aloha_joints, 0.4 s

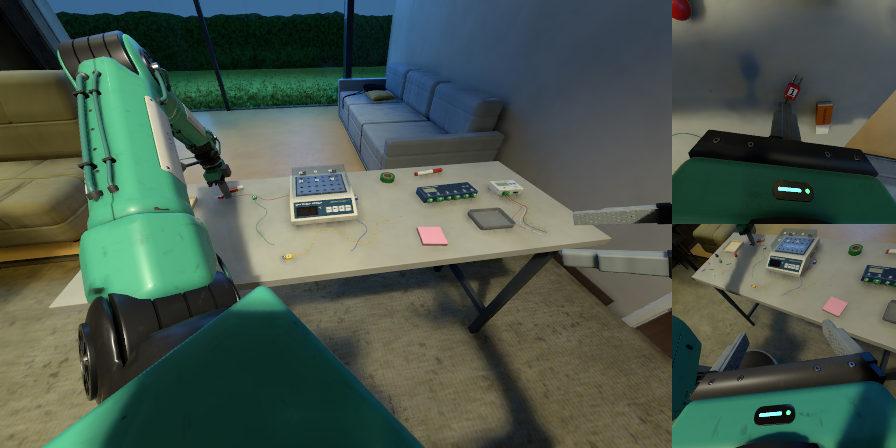R joints 63 27 -29 115 -82 88 -7, 498 -40 299, 1 82 -57, 100 -6 -7, 110. L joints -30 124 -45 68 -5 53 -99, 355 840 25, 7 -7 -100, 59 81 -2, 0. Torso joints 517. Camera 116 59 515, 54 50 -67, 68 -74 0
[-0.528, 2.156, -0.781, 1.189, -0.080, 0.922, -1.736, 0.00, 1.102, 0.477, -0.507, 2.009, -1.429, 1.537, -0.115, 1.00, 0.517]

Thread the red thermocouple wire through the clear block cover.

[-0.434, 2.114, -0.883, 1.195, -0.097, 0.919, -1.826, 0.00, 1.102, 0.477, -0.507, 2.008, -1.429, 1.537, -0.116, 1.00, 0.518]
